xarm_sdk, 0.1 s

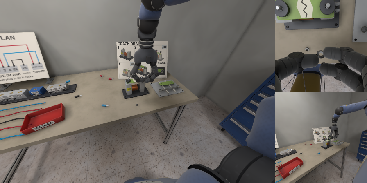R 544 -166 148, 1 0 -100, -5 -100 0, 3, tips 0 -15 159, 15 13 161, -15 8 158. Base. Head -14 40. Camera 136 -25 434, 74 -18 -64, -24 -97 0
arm.set_servo_cartesian([544.1, -165.7, 148.0, -180.0, -0.4, -3.0])
arm.set_gripper_position(18)
arm.move_thumb(0.0, -15.2, 158.9)
arm.move_index(15.2, 12.5, 161.0)
arm.move_middle(-15.2, 8.3, 158.4)
base.move(0.0, 0.0, 0.0)
head.move(-14.1, 39.9)

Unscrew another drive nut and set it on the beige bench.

arm.set_servo_cartesian([522.7, -162.1, 136.3, -180.0, -0.3, -24.0])
arm.set_gripper_position(2)
arm.move_thumb(0.0, -11.1, 156.6)
arm.move_index(15.2, 5.6, 157.1)
arm.move_middle(-15.2, 8.5, 158.7)
